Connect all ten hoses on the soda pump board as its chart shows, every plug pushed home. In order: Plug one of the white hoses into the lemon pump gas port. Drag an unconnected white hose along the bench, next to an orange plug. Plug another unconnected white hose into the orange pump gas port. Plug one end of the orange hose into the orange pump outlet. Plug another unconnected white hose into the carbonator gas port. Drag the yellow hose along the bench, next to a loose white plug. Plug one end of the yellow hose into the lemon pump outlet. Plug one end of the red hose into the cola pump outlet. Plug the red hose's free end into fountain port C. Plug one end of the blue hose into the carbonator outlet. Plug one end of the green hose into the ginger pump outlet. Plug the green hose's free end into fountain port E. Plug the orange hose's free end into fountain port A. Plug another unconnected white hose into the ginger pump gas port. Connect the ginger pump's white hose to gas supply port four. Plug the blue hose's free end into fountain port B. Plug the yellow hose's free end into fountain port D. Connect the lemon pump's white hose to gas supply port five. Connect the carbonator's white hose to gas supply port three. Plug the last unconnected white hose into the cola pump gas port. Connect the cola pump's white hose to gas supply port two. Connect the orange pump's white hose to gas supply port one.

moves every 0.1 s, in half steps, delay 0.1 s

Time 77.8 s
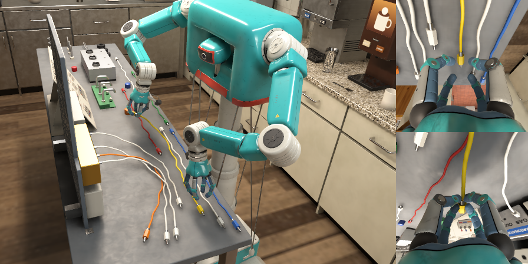C532 R442693597478597510409483463014t500489622i512500622m500516623r485500623e434624659 L512704485509597478537517591036t500525623i526500623m500475623r475500623e562631454

R465494446498464500500
R467494448500464500500
R467494448500464500500
R465494448500464500500
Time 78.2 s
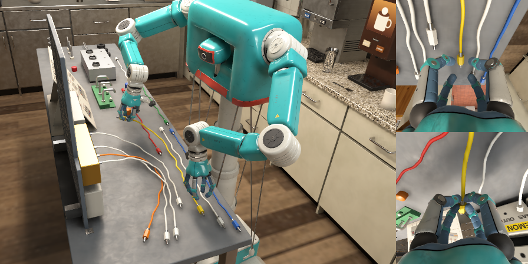C532 R435693585476597503422483440014t500489622i512500622m500516623r485500623e430621651 L512704485509597478537517591036t500525623i526500623m500475623r475500623e562631454

R465494448500464500500
R465494448498462500500
R465496448498462500500
R465500448500464502500
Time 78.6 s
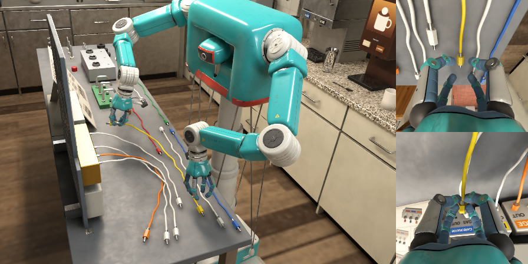C532 R427692573477597497441483421013t500489622i512500622m500516623r485500623e428618643 L512704485509597478537517591036t500525623i526500623m500475623r475500623e562631454

R463510450500468502500
R461522454498472500500
R468536470500484500500t500518488i474500481m500470480r530500479
R474542482500494500500t500520486i471500478m500467476r533500476e510516474
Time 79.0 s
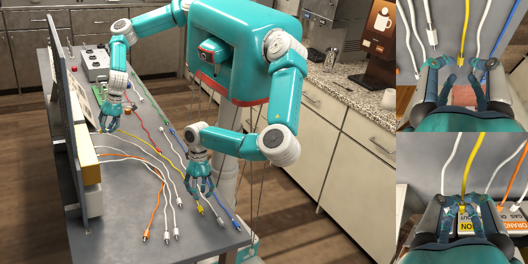C532 R418695562478597491462483409013t500489622i512500622m500516623r485500623e428618635 L512704485509597478537517591036t500525623i526500623m500475623r475500623e562632454

R482536490t500522484i468500474m500464473r535500472e508514478
R488526494t500520486i471500478m500467476r533500476
R494514498t500519488i472500480m500468478r531500478
Rt500516489i475500483m500472481r528500481
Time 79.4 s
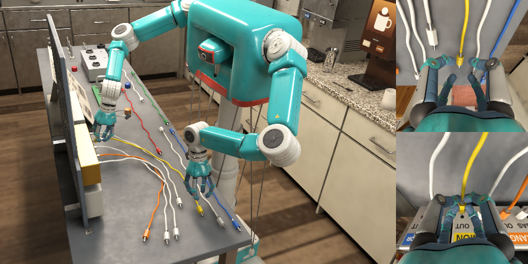C532 R414703559478597490465483408013t500490622i512500622m500516623r485500623e430621630 L512704485509597478537517591036t500525623i526500623m500475623r475500623e562632454

hold
hold
R494494498500498500500
R486490494500496500500
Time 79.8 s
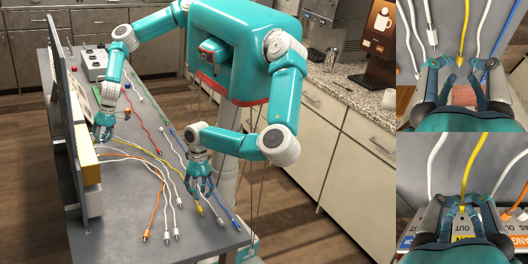C532 R413704559478597490465483408013t500490622i512500622m500516623r485500623e430622630 L512704485509597478537517591036t500525623i526500623m500475623r475500623e562632454

R484490494
R488494496
R492496496
R492498496
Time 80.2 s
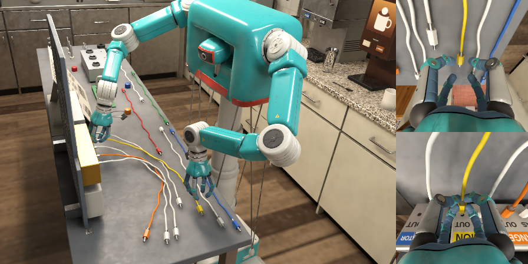C532 R410703558479597490466483407013t500490622i512500622m500516623r485500623e430621629 L512704485509597478537517591036t500525623i526500623m500475623r475500623e562632454

R492498496
R492496496
R492496496
R490498498500500500500t500518489i474500482m500470480r530500480
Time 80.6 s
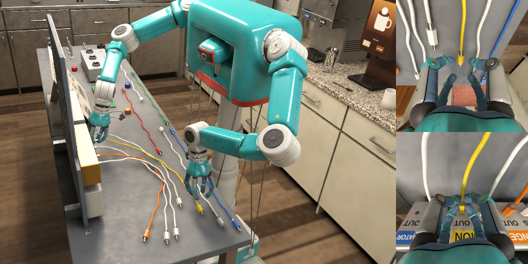C532 R408703557479597490466483407013t500490622i512500622m500516623r485500623e430621628 L512704485509597478537517591036t500525623i526500623m500475623r475500623e562632454

R492496498t500520486i471500478m500467476r533500476
Rt500522484i468500474m500464472r535500472
Rt500523482i467500472m500463470r536500470
Rt500523483m500463471
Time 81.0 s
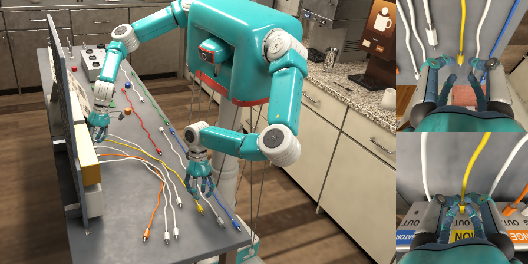C532 R408703557479597490467483407013t500490622i512500622m500516623r485500623e430621627 L513704485509597478537518591036t500525623i526500623m500475623r475500623e562632454

Ri467500473
R488498496
R484498494
R482496492
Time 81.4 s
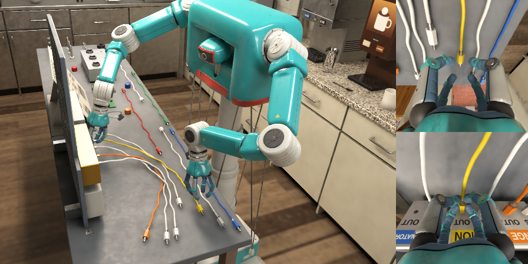C532 R407703556479597490466483407012t500490621i512500622m500516623r485500623e430621627 L513704485509597478537518591036t500525623i526500623m500475623r475500623e562632454

R482496492
R480496492
R480494492
R480494494
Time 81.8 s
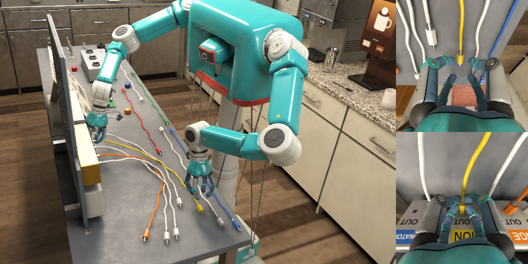C532 R406703556480597490466484407012t500490621i512500622m500516623r485500623e431621625 L513704485509597478537518591036t500525623i526500623m500475623r475500623e562632454

R480496494
R488496496
hold
hold
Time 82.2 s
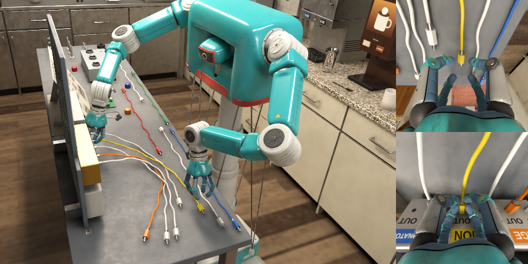C532 R406703556480597490466484407012t500490621i512500622m500516623r485500623e431621625 L513704485509597478537518591036t500525623i526500623m500475623r475500623e562632454

hold
R494496498 L484490510500494500500
R500496500t500517488i473500480m500470478r530500478 L468480524500486500500e462506512
Rt500502497i492500494m500487492r512500492 L450468539500478500500
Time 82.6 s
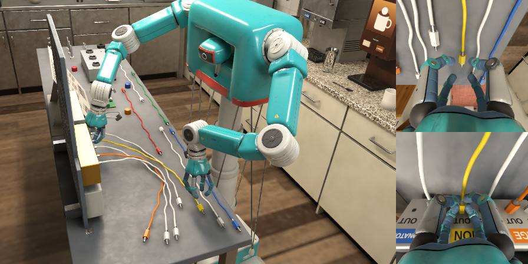C532 R406703556479597490466483407012t500490621i512500622m500516623r485500623e431621625 L511702487510597478534517592036t500525623i526500623m500475623r475500623e561632454

Rt500488501i509500500m500505499r494500499 L441462549500472500500
Rt500485501i513500501m500509500r490500500 L435456557500468500500
R502492502t500485502i514500502m500510501r489500501 L433454557500468500500e416500539
R508482506t500493501i509500502r490500501 L435456555500470500500e412478529
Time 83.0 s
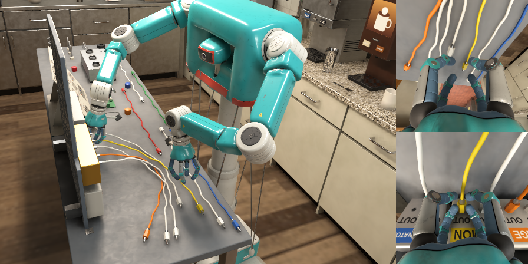C532 R406702556479597490466483407030t500478622i520500622m500521622r480500622e431621626 L498694498515597481514517598036t500525623i526500623m500475623r475500623e548635460

R514466512t500499501i503500501m500503501r492500501 L443462549498472500500e418468525
R526450520500502500500t500501500r497500500 L458472537500480500500e444478521
R534442534500508500500m500499500r501500500 L474480524500486500500
R527456558500520500500r503500500 L490488512
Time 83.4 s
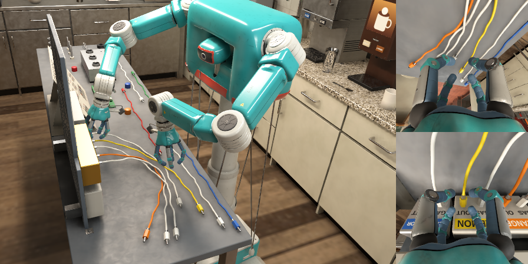C532 R409695559478597490465483408038t500475623i526500623m500526624r472500623e429618630 L486688507518597484496517598036t500525623i526500623m500475623r475500623e531630466

R513474578500530500500 L498494504
R505486588500534500500e497486572
R503490590500536498500e499482568
R503490588502536498500e505488568
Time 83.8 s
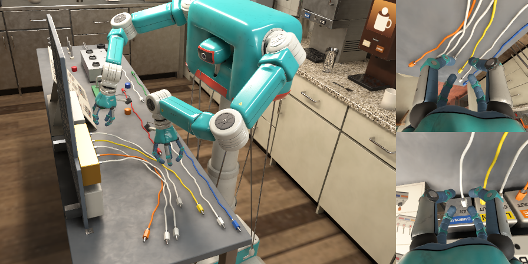C532 R412690576476597495446482418037t500475623i526500623m500525623r474500623e427613645 L485687508519597484494517598036t500525623i526500623m500475623r475500623e529630468

R503492588502536500500e509490568
R503490588500536502500e511486566
R503490586500536500500
R503492578500532500500
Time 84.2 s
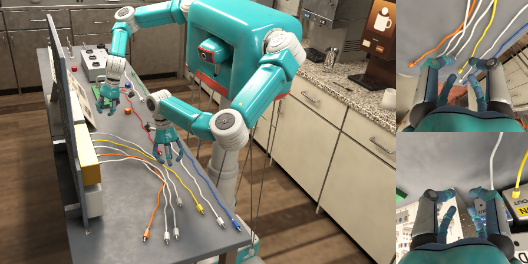C532 R413688595476597501426482436037t500475623i526500623m500525623r475500623e428610660 L486687508519597484494517598036t500525623i526500623m500475623r475500623e529630468

R501492568502528500500
R501494548502520500500
R502496532500512500500
R502496516500506500500
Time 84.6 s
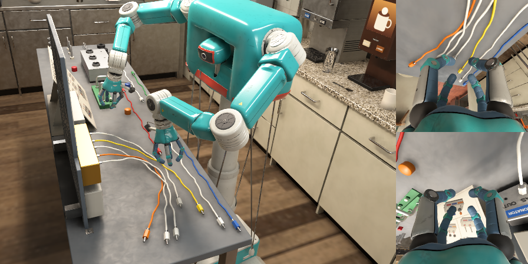C532 R413687608477597506415483450037t500475623i526500623m500525623r475500623e431607670 L486687508519597484494517598036t500525623i526500623m500475623r475500623e529630468

hold
hold
hold
B500500499
B498500492
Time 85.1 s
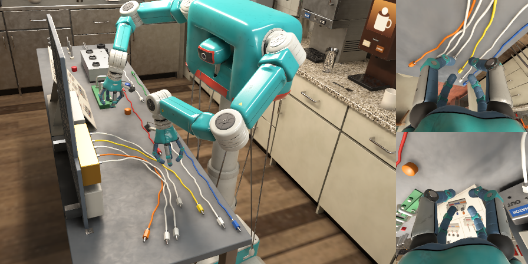C532 R413687609477597507414483452037t500475623i526500623m500525623r475500623e432607672 L486687508519597484494517598036t500525623i526500623m500475623r475500623e529630468

B496500479
R504496504 B494500464
R504496506 L502496504 B491499451
R502498504 B488498440
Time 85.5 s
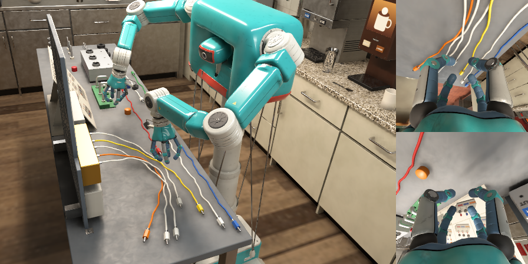C532 R417687619477597509411483458037t500475623i526500623m500525623r475500623e439607678 L483687512517597483501517598036t500525623i526500623m500475623r475500623e525630469

L500498502 B487496431
B487495422
R500498502 B487493418
B487491418
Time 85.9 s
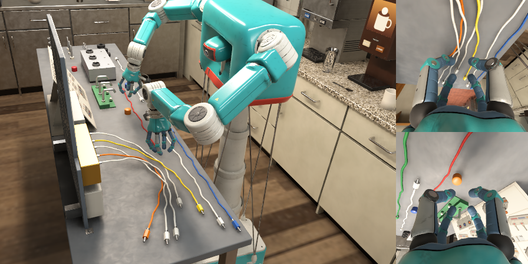C532 R431687641479597512405483474037t500475623i526500623m500525623r475500623e461607695 L477687525514597480518517597036t500525623i526500623m500475623r475500623e511630474

L500498500 B488489422
B490487429
B492485440
B495484453
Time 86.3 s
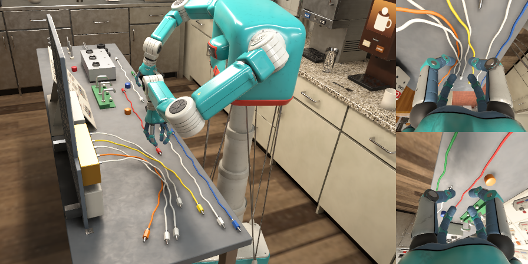C532 R449687662482597516402483492037t500475623i526500623m500525623r475500623e492607711 L472687539510597478536518592036t500525623i526500623m500475623r475500623e495630484

B499482470
R498498498 L500498498
L500498498
hold
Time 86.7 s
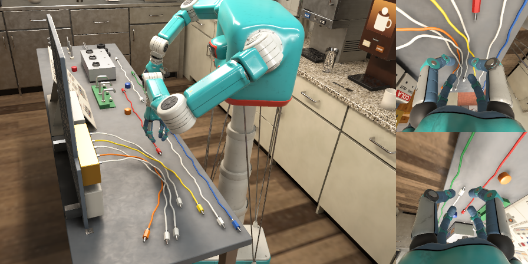C532 R453687666483597517402483497037t500475623i526500623m500525623r475500623e499607713 L471687543509597477540517590036t500525623i526500623m500475623r475500623e492630487

hold
R504496500
hold
hold
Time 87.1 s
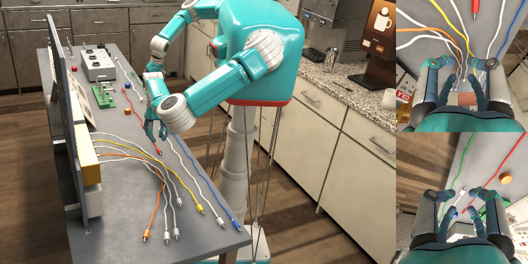C532 R454687667482597517402483497037t500475623i526500623m500525623r475500623e500607713 L471687543509597477540518590036t500525623i526500623m500475623r475500623e491630487

hold
hold
L502508518 B500500500
L498520538
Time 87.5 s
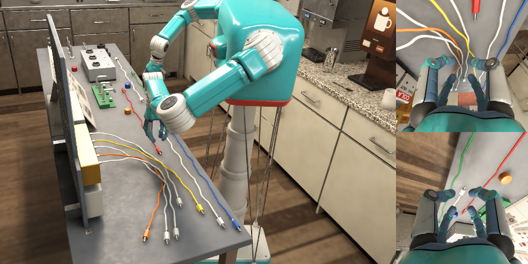C532 R454687667483597517402483497037t500475623i526500623m500525623r475500623e500607713 L471687543509597477540518590036t500525623i526500623m500475623r475500623e491630487

L499532564
R500498500 L495540574
R496498498 L493544578
R498498496 L497540572
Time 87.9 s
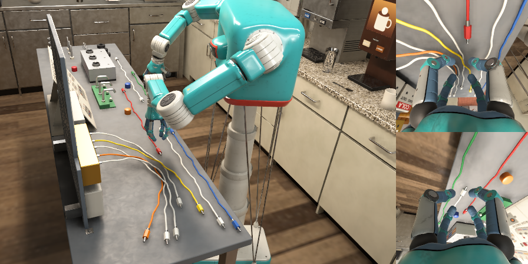C532 R454687667483597517402483498037t500475623i526500623m500525623r475500623e501607713 L470695558509597477541517590036t500525623i526500623m500475623r475500623e490634500

L501530556
L502518538
R504496502 L500508520
hold
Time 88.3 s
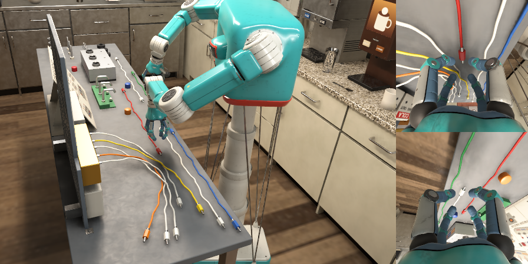C532 R454687666483597517402483497037t500475623i526500623m500525623r475500623e500607713 L470701568509597477541518590036t500525623i526500623m500475623r475500623e491637513

hold
R504498502 L502496500
L504498500
L502512500500498500500
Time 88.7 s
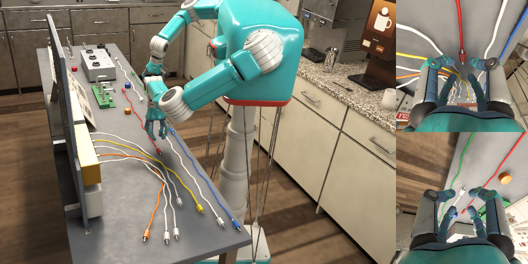C532 R454687667483597517402483497037t500475623i526500623m500525623r475500623e500607713 L469702568509597477540517590036t500525623i526500623m500475623r475500623e491637514

L502528498500496500500
L502540498500494500500e510510506
L504546498500494500500e510512510
L502540498500494502500e510512510
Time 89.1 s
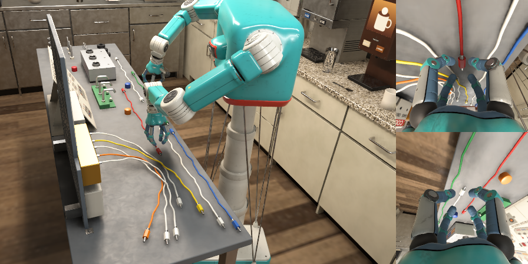C532 R454687667483597517402483497037t500475623i526500623m500525623r475500623e500607713 L469709568510597477537517591036t500525623i526500623m500475623r475500623e492638515

L502532498
L502524500
L502520500
L502510500
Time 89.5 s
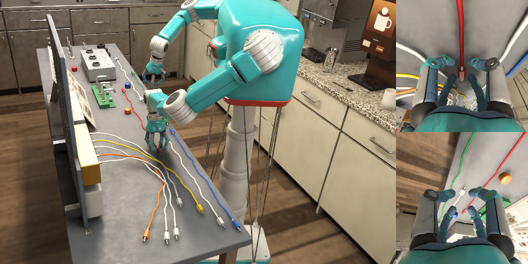C532 R454687667483597517402483497037t500475623i526500623m500525623r475500623e500607713 L470716568510597478536517592035t500523623i525500623m500475623r475500623e494641518

L502508498500500500500t500498501i498500501m500504500r504500500
L500506496t500497501i497500501m500505500r505500500
Lm500505500r505500500
Lt500497501i497500501m500506500r505500500
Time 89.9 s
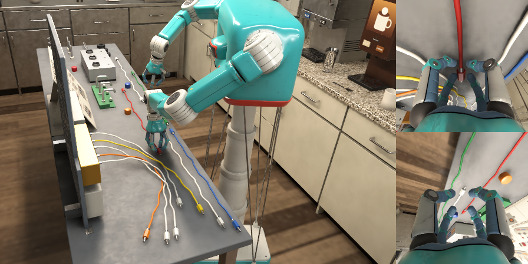C532 R454687667483597517402483497037t500475623i526500623m500525623r475500623e500607713 L470716569510597479536516592027t500519622i521500622m500478623r478500623e494641518

Lt500497501i497500501m500505500r505500500
Lt500497501i497500501m500506500r505500500
Lt500497501i497500501m500504500r505500500
Lt500497501i497500501m500500499r500500499
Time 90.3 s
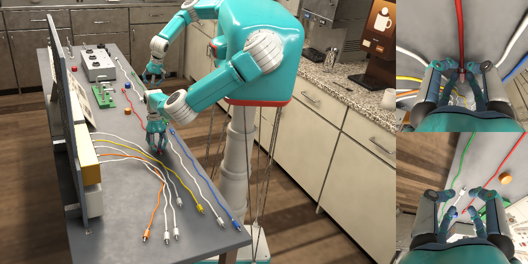C532 R454687667483597517402483497037t500475623i526500623m500525623r475500623e500607713 L469716569510597479536517592018t500514623i517500622m500483624r482500624e494641518

Lt500501500i496500500m500500499r500500499
Lt500502500i496500500
Li496500500
Lt500496498i494500497m500509496r508500496
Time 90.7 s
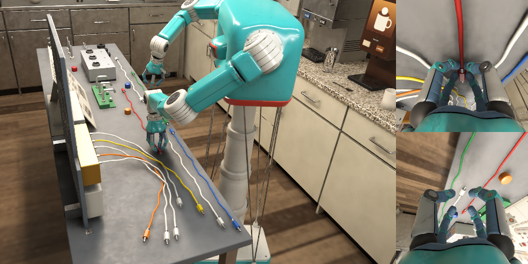C532 R454687667483597517402483497037t500475623i526500623m500525623r475500623e500607713 L469716569510597478536517592018t500513622i513500623m500482624r481500623e494641518

L502504496t500485492i480500487m500523486r523500487
Lt500477485i469500475m500534475r534500476
Lt500476483i468500473m500535473r535500473
hold
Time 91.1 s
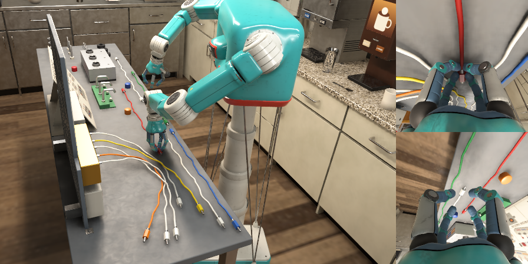C532 R454687667483597517402483497037t500475623i526500623m500525623r475500623e500607713 L470717568510597478536517592013t500510621i511500621m500484622r484500622e495641518

Lt500478484
hold
hold
L502482496
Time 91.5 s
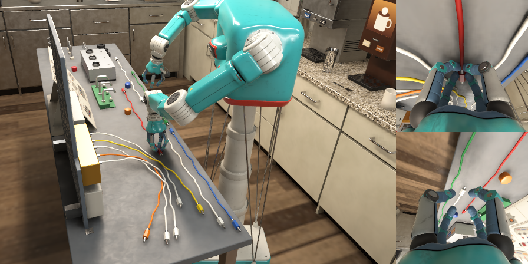C532 R454687667483597517402483497037t500475623i526500623m500525623r475500623e500607713 L470717568510597478536517592012t500510621i510500621m500484622r484500622e495641518

L504464492500502500500
L510448478500510500500t500480487i472500478m500532477r532500477
L520446462500520500500t500485491i478500485m500526484r525500484
L529454446500530500500t500484490i476500483m500528482r527500482
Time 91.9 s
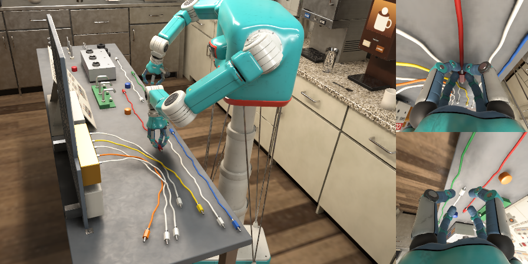C532 R454687667483597517402483497037t500475623i526500623m500525623r475500623e500607713 L471709565508597478540517590012t500510621i510500621m500484622r484500622e493640513

L537464434500534498500t500481487i473500479m500531478r530500478
L539470430500536498500t500479485i470500476m500533475r533500475e501480420
L537472430500538500500t500478484i469500474m500535473r534500473e501474422
L535472432500536500500t500480486i472500478m500532476r532500477e505472426
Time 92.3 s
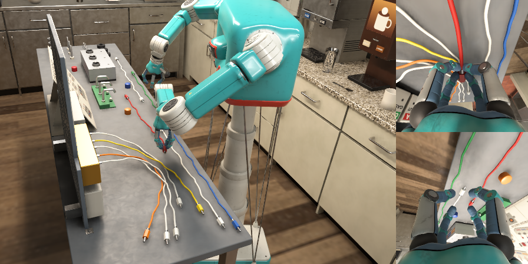C532 R454687667483597517402483497037t500475623i526500623m500525623r475500623e500607713 L479701549501597476565517574012t500510621i510500621m500484622r484500622e493635492

L533472432500536498500t500483488i475500481m500529479r529500480
L525474432498536498500t500485490i478500484m500526483r526500483
L519476434498536500500t500485491i478500485r526500484
L509480436500536500500
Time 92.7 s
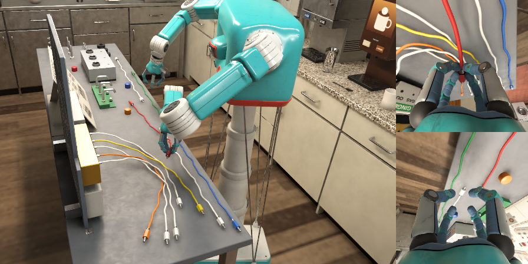C532 R454687667483597517402483497037t500475623i526500623m500525623r475500623e500607713 L484696536496597476581517556013t500510621i511500621m500484622r484500622e495630480

L499480436500536500500
L489482436500536498500
L479486438500536498500
L467490440500536500500e513448456
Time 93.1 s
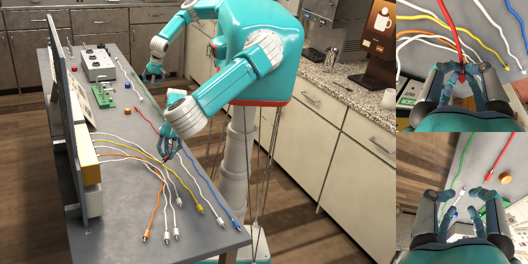C532 R454687667483597517402483497037t500475623i526500623m500525623r475500623e500607713 L483693522490597478593517532013t500510621i511500621m500484622r484500622e498621466

L457490443500538500500
L447490445500538500500
L441494445500536500500
L439496445500536500500
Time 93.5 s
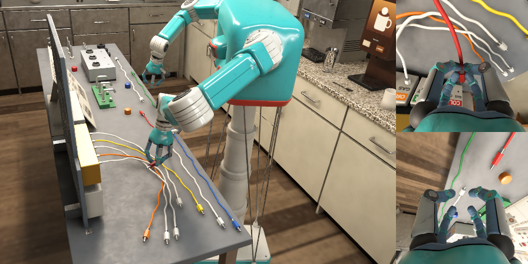C532 R454687667483597517402483497037t500475623i526500623m500525623r475500623e500607713 L472691509484597482598517504013t500510621i511500621m500484622r484500622e501610457

L437496445500538500500
L435496445500538500500
L437500447500536500500
L441510451500532500500
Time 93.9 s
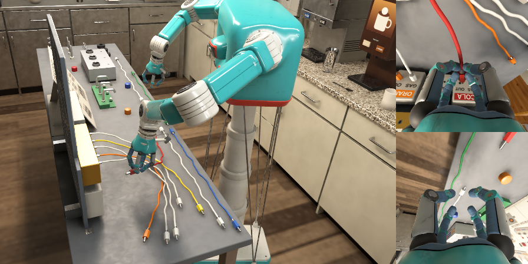C532 R454687667483597517402483497037t500475623i526500623m500525623r475500623e500607713 L458691498480597487596517477013t500510621i511500621m500484622r484500622e504603453

L447524457500524500500e492500506
L460536470500514500500e486514514
L470542484500506500500e486524518
L480538490
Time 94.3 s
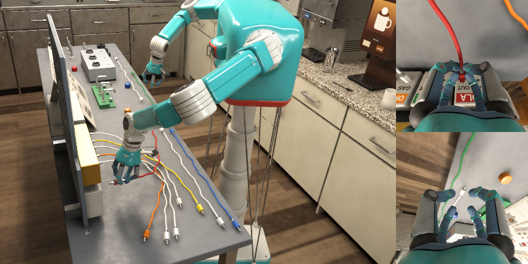C532 R454687667483597517402483497037t500475623i526500623m500525623r475500623e500607713 L447698490478597490591517463013t500510621i511500621m500484622r484500622e502603454

L488528492
L496514496
L500502500
hold
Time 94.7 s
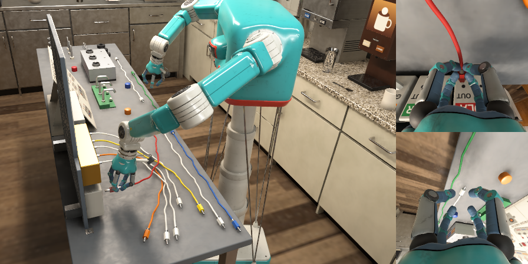C532 R454687667483597517402483497037t500475623i526500623m500525623r475500623e500607713 L444703488478597490591517463013t500510621i511500621m500484622r484500622e501607457

hold
L496496492502502498500
L490494484502504496500
L488492486
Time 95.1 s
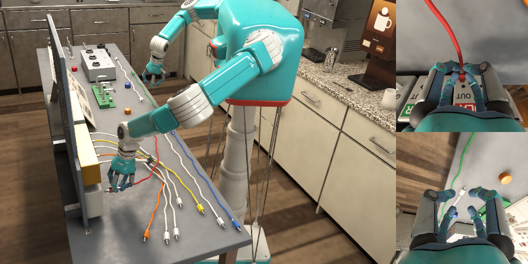C532 R454687667483597517402483497037t500475623i526500623m500525623r475500623e500607713 L444703487479597491591516462013t500510621i511500621m500484622r484500622e501607457

L490494492
L490496496
L492498496
L492498496
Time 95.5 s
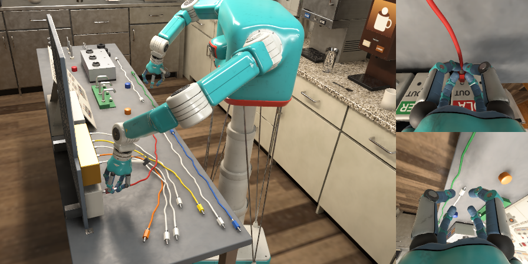C532 R454687667483597517402483497037t500475623i526500623m500525623r475500623e500607713 L441703486480598491591516461013t500510621i511500621m500484622r484500622e500607457

L492498496
L492496496
L492496494
Lt500482488i474500481m500529480r529500480
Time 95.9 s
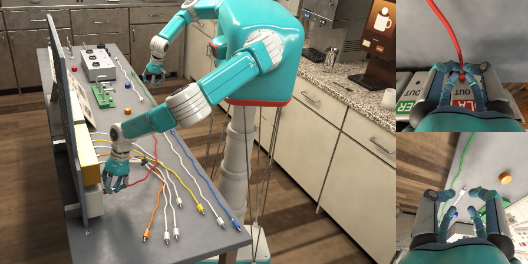C532 R454687667483597517402483497037t500475623i526500623m500525623r475500623e500607713 L440703485480598491591515462013t500511621i511500621m500484622r484500622e499607458

Lt500480486i472500478m500532477r532500477
Lt500477484i469500474m500535473r534500473
hold
hold
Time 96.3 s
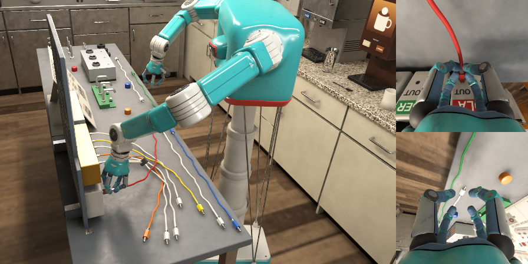C532 R454687667482597517402483497037t500475623i526500623m500525623r475500623e500607713 L440703485480598491591515461012t500510621i510500621m500484622r484500622e499607458

L490496494
L484496492
L482498490
L482496488
